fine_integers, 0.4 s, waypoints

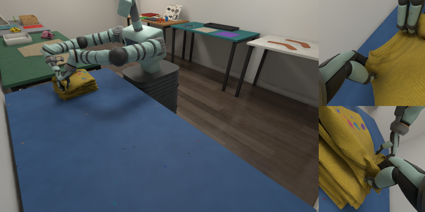R 650 -111 78, 21 17 -96, -6 98 16, 0, tips 18 37 103, 15 51 105, 3 46 105. L 640 28 76, 0 0 -100, -100 -3 0, 0, tips 10 -37 103, 20 -46 104, 2 -49 105. Base. Camera 792 1080 582, -52 -63 -57, -77 64 0
64965,-11056,7786,-605,29096,2512,0,1821,3698,10278,1487,5136,10521,272,4625,10473,64004,2846,7566,22527,-21895,37,0,1005,-3653,10255,1984,-4577,10432,217,-4896,10533,0,0,0

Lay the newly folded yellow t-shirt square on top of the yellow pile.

65170,-11209,7876,-527,29330,1930,0,1421,3986,10086,1681,4328,10324,373,4622,10370,64380,2881,7761,22504,-21905,-2,0,1315,-4047,10159,1784,-4273,10332,347,-4599,10439,3,15,-1
